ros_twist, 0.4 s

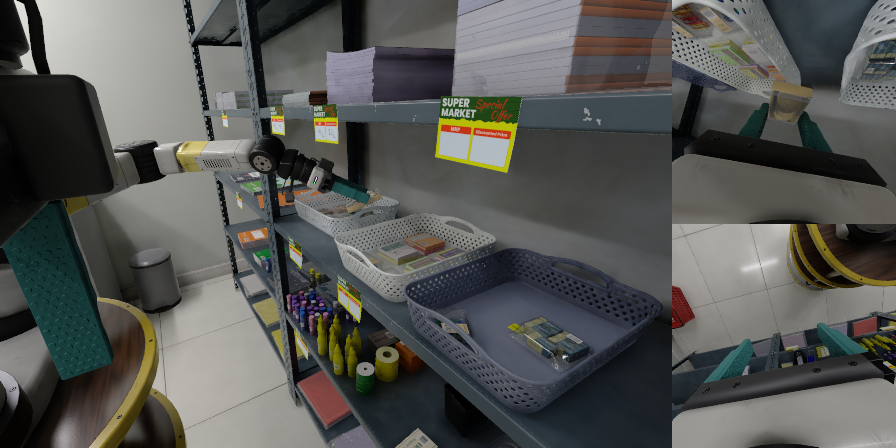R 295 -399 256, 0 0 -100, 0 100 0, 110. L 805 141 153, 78 -44 -44, 48 87 0, 51. Camera 353 -541 380, 44 83 -35, 87 -49 -5

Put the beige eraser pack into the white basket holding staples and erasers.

right_twist: {linear: {x: 0.000, y: 0.000, z: 0.000}, angular: {x: 0.00, y: 0.00, z: 0.00}}
right_gripper: {position: 0.110}
left_twist: {linear: {x: 0.024, y: 0.205, z: -0.041}, angular: {x: 0.11, y: 0.23, z: 0.64}}
left_gripper: {position: 0.048}
